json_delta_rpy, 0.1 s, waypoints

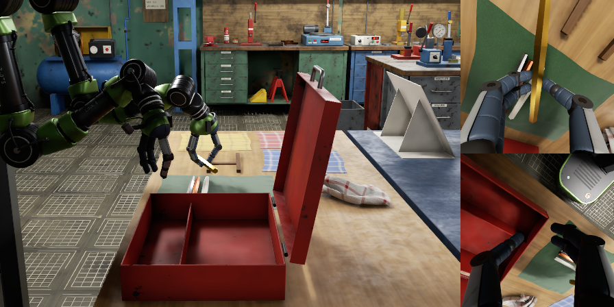R 464 -257 145, 0 -1 -100, -64 77 0, 43, tips 0 -30 145, 12 30 147, -12 30 147. L 561 80 69, 0 1 -100, 91 42 0, 13, tips 0 14 144, 12 -16 146, -12 -15 146. Base. Camera 671 -1552 545, -2 96 -27, 100 2 0

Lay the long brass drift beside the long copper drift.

{"right": {"position": {"x": 0.0, "y": 0.0, "z": -0.2}, "rotation": {"roll": 0.3, "pitch": 0.0, "yaw": -0.2}, "thumb": {"thumb_x": 0.0, "thumb_y": -0.3, "thumb_z": 0.0}, "index": {"index_x": 0.0, "index_y": -0.5, "index_z": -0.2}, "middle": {"middle_x": 0.0, "middle_y": -0.5, "middle_z": -0.1}}, "left": {"position": {"x": -8.2, "y": -50.6, "z": -5.6}, "rotation": {"roll": -0.2, "pitch": 0.0, "yaw": -15.6}, "grip": 0.00, "thumb": {"thumb_x": 0.0, "thumb_y": -15.2, "thumb_z": -6.5}, "index": {"index_x": 0.0, "index_y": 12.2, "index_z": -4.9}, "middle": {"middle_x": 0.0, "middle_y": 13.0, "middle_z": -5.1}}, "base": {"forward": 0.0, "left": 0.4, "turn_left": 0.0}}
